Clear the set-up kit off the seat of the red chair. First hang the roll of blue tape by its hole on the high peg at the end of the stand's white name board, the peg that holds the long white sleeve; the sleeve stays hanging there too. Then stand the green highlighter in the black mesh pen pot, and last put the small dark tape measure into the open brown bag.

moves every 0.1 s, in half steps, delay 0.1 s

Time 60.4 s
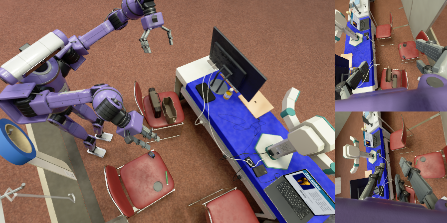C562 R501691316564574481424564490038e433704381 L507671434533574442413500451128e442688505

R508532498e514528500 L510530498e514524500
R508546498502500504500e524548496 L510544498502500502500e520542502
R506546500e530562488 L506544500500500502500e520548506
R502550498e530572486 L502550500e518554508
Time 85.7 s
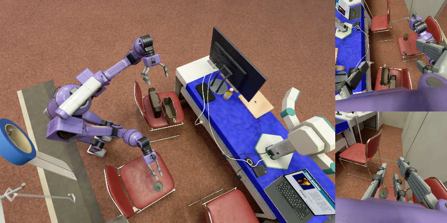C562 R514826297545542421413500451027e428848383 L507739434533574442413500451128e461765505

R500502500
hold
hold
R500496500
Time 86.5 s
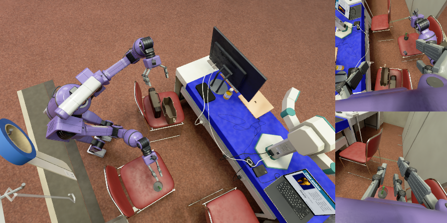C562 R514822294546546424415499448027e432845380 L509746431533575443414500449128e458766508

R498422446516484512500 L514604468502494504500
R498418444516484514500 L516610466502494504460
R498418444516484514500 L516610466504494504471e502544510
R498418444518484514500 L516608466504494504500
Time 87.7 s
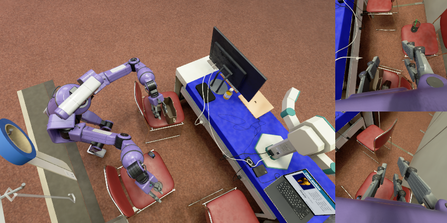C562 R513778264549577459435500424027e454790343 L519818408536581454423498437072e461794508

L510572478502496502500
L506542486
L502514496500498500500
hold
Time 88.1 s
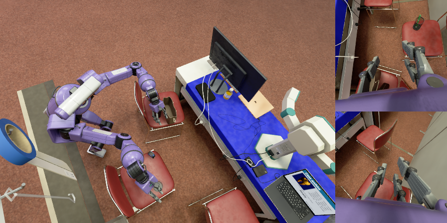C562 R513779264549576458435500424027e454790344 L520829404536582455424498435072e462800505

hold
R500500498
L500502498
L500508490500498502500e504496496
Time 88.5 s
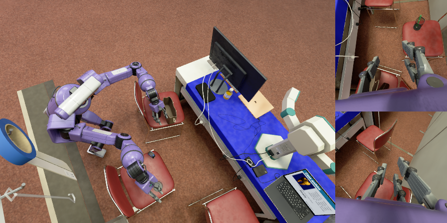C562 R513779264549576458435500424027e454790344 L520829404536582455424498435072e462800505

L498520480498498504500e508502488
L496532470498496508500e512506482
L494546458498494510500e518510472
L490554448496492510500e520514466
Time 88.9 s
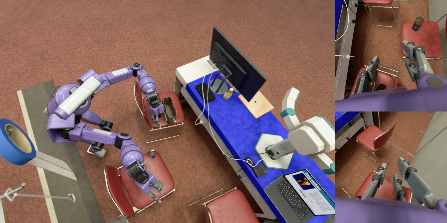C562 R513779264549576458435500424027e454790344 L520836398533583455427493432072e465801501

L484566440496490512500e522514460
L480572432496490514500e524512452
R500500500 L473580426498490516500e526512444
L467588424500490514500e528510438
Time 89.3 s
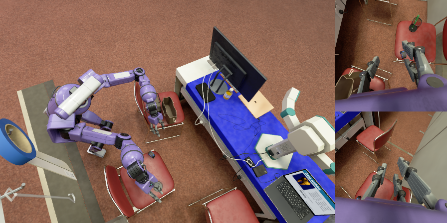C562 R513778264549576458435500424027e454790344 L515852383527586456434484427072e471804490

L459594424502490512500e526508434
L454596428502490512500e524504430
L450596432504492510500e521500426
L448598442506492508500e519498424
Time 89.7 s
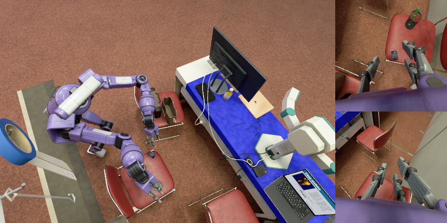C562 R513778264549576458435500424027e454790344 L505874367522589460441480422072e476805473

L452594452506492504500e517492420
L456590462508494502500e513486420
L460584474508496500500e509484420
L468578484508496496500e505484424
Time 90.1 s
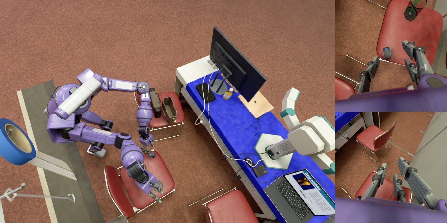C562 R513778264549576458435500424027e454790344 L495895358522592467445483418072e479803455

L478570494510498496500e504480428
L488560502510498494500e502476432
L496550508508498492500e498478438
L502540512506500492500e496478446
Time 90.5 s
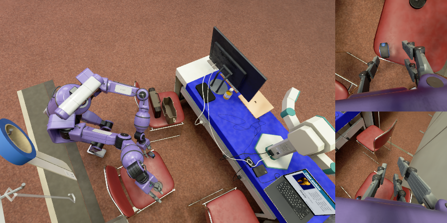C562 R513779264549576458435500424027e454790344 L492909358528592473446492416072e479799440

L510532514506500492500e494480450
L512526514506500494500e494484458
L512516512506500494500e496486468
L510510510504500496500e496488474
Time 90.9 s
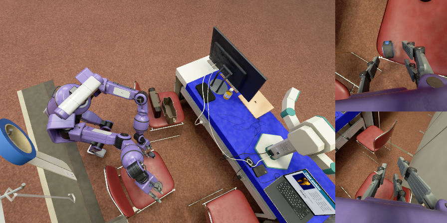C562 R513779264549576458435500424027e454790344 L495915361533592477446498416072e478795431

L508506506502500496500e496492482
L506502502e498496490
hold
hold
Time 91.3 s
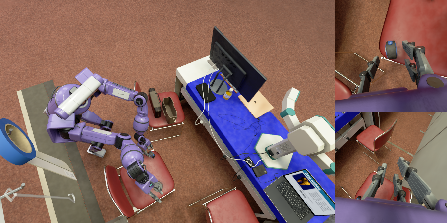C562 R513779264549576458435500424027e454790344 L496916362534591478446500416072e478794428

hold
L504512496500506500500e500518506
L510526490500510500500e498536508
L512536490500508500500e494540500
L514538488500504500500
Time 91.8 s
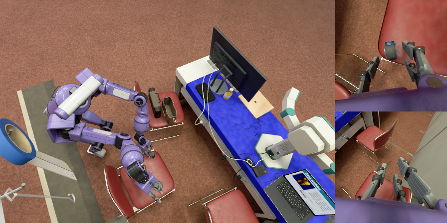C562 R513778264549576458435500424027e454790344 L497920360533591476442500418072e477800429

L514536490
L512530492
L506518496
hold
